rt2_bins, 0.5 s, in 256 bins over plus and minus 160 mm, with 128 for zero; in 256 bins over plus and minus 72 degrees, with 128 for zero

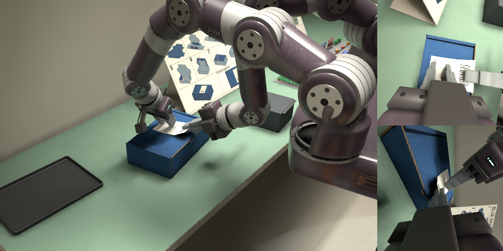R 461 -1 90, 87 0 -49, 49 0 87, 0. L 535 -4 89, -1 -59 -81, -100 1 0, 24. Base. Camera -27 853 701, 42 -74 -52, -87 -50 0

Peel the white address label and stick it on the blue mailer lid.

0 128 128 128 129 128 128 222 127 128 128 128 128 128 191 128 128 128
